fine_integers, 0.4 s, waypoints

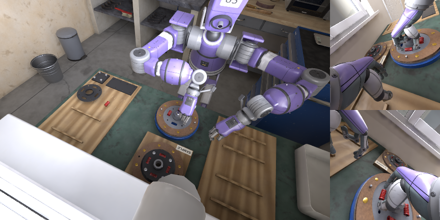R 486 25 52, 0 0 -100, 100 -4 0, 25, tips 15 19 124, 15 75 125, 6 43 72, -10 40 64. L 522 188 72, 0 0 -100, -69 72 0, 43, tips 14 -18 124, 23 -75 126, 6 -76 126, -10 -40 66. Base. Camera 960 51 730, -57 -17 -80, -39 92 7
48609,2533,5241,-22626,-21764,-38,2524,1499,1876,12401,1548,7457,12512,596,4344,7225,-978,4046,6443,52163,18772,7244,-11730,29126,49,4264,1442,-1800,12427,2333,-7543,12561,632,-7585,12568,-1008,-4030,6601,0,0,0

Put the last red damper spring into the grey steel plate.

48758,1593,8532,-22626,-21768,-45,2594,1510,1883,12402,1548,7557,12512,575,4326,7393,-978,4071,6569,52172,18797,7244,-11731,29125,49,4316,1450,-1831,12434,2330,-7599,12560,630,-7590,12564,-1007,-4030,6611,-10,4,-1
